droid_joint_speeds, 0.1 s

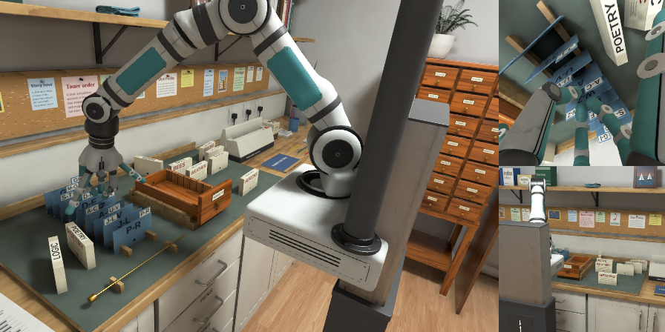R joints -26 35 97 -6 40 30, 606 243 964, 15 0 -99, 99 0 15, 13, tips 0 -15 146, 111 -36 131, 9 12 146, -9 11 146, -113 -37 129. Torso joints 722. Base. Camera -109 714 1410, 44 -81 -39, -85 -51 10

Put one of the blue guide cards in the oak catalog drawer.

[0.04, 0.30, -0.40, 0.14, 0.19, -0.14, 0.91, 0.000, 0.000, 0.000, 0.000, 0.000, 0.000, 0.000, 0.000, 0.000, 0.000, 0.000, 0.000, 0.000, 0.000, 0.000, 0.000, 0.000, 0.000, 0.00]
